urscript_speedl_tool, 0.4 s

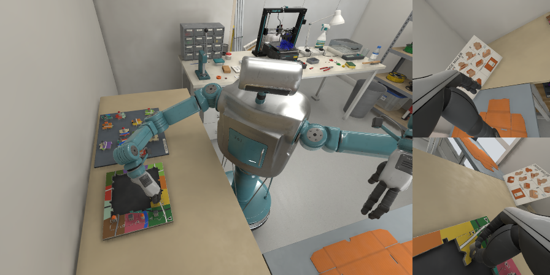R -169 745 435, 1 100 0, 71 -1 -70, 3, tips 15 33 124, 16 58 125, 7 44 65. L 455 451 292, 0 100 0, 59 0 81, 96, tips 15 12 123, 21 -106 124, 4 -106 125. Base. Camera 1578, 3 68 74, 100 -5 0

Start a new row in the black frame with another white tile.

speedl(in_tool([0.000, 0.001, 0.006, 0.02, 0.01, -0.02]), a=5) # right
rq_move(255) # right
set_thumb([0.000, 0.000, 0.000]) # right
set_index([0.000, 0.000, 0.000]) # right
set_middle([0.000, 0.000, 0.000]) # right
speedl(in_tool([0.000, 0.000, 0.000, 0.00, 0.00, 0.00]), a=5) # left
rq_move(0) # left
set_thumb([0.000, 0.000, 0.000]) # left
set_index([0.000, 0.000, 0.000]) # left
set_middle([0.000, 0.000, 0.000]) # left
set_base([0.000, 0.000, 0.000])
